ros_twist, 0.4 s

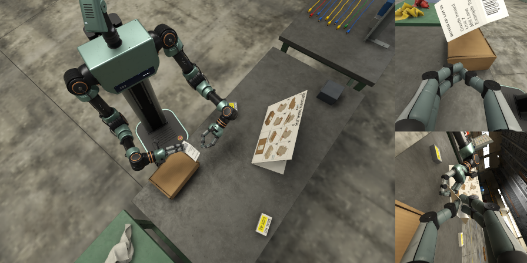R 523 15 1025, 20 96 -19, 28 13 95, 0, tips 0 -6 145, 12 4 146, -12 7 146. L 547 135 931, 15 -85 -50, -99 -17 0, 0, tips 0 4 145, 12 -4 146, -12 -5 146. Base. Camera 924 -73 2093, -37 18 -91, 55 83 -6

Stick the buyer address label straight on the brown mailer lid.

right_twist: {linear: {x: -0.001, y: -0.001, z: 0.000}, angular: {x: 0.00, y: 0.00, z: 0.00}}
right_gripper: {position: 0.000}
right_thumb: {thumb_x: 0.000, thumb_y: 0.000, thumb_z: 0.000}
right_index: {index_x: 0.000, index_y: 0.002, index_z: 0.002}
right_middle: {middle_x: 0.000, middle_y: -0.003, middle_z: -0.002}
left_twist: {linear: {x: -0.001, y: 0.000, z: 0.001}, angular: {x: 0.00, y: 0.00, z: 0.00}}
left_gripper: {position: 0.001}
left_thumb: {thumb_x: 0.000, thumb_y: 0.000, thumb_z: 0.000}
left_index: {index_x: 0.000, index_y: 0.000, index_z: 0.000}
left_middle: {middle_x: 0.000, middle_y: 0.000, middle_z: 0.000}
cmd_vel: {linear: {x: -0.083, y: -0.141}, angular: {z: -0.231}}
